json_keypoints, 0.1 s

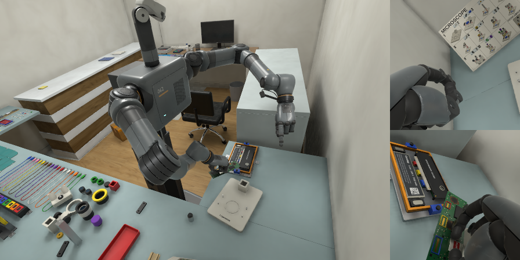R 328 14 102, 1 -1 -100, 69 73 0, 4, tips 17 32 108, 25 60 109, 6 45 64, -14 43 56. L 564 148 314, 8 -4 -100, -39 92 -7, 0, tips 35 -77 94, 30 -110 121, 6 -40 64, -13 -37 59. Base. Camera 676 -595 877, -50 65 -58, 84 53 -12
{"right": {"points": [326.9, 15.3, 222.2, 319.3, 5.3, 102.3, 335.7, 22.7, 102.2], "thumb": [16.9, 32.2, 107.7], "index": [25.1, 60.1, 109.4], "middle": [5.6, 45.3, 64.3], "ring": [-13.6, 43.1, 56.5]}, "left": {"points": [554.8, 153.4, 433.6, 560.6, 157.4, 313.4, 568.3, 139.0, 314.8], "thumb": [35.1, -77.3, 94.3], "index": [29.5, -109.9, 120.7], "middle": [5.6, -40.0, 64.5], "ring": [-13.0, -37.4, 59.3]}, "base": [0.0, 0.0, 0.000]}

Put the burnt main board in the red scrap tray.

{"right": {"points": [326.3, 15.4, 222.6, 320.2, 7.0, 102.6, 333.9, 21.5, 102.6], "thumb": [18.6, 43.5, 102.3], "index": [24.1, 49.5, 103.7], "middle": [5.6, 45.3, 64.2], "ring": [-13.5, 42.7, 57.1]}, "left": {"points": [554.7, 152.7, 433.5, 560.5, 156.7, 313.3, 568.3, 138.4, 314.8], "thumb": [35.2, -77.1, 94.1], "index": [29.5, -110.1, 120.6], "middle": [5.6, -40.0, 64.4], "ring": [-12.8, -37.4, 59.6]}, "base": [-12.1, 0.7, -0.117]}
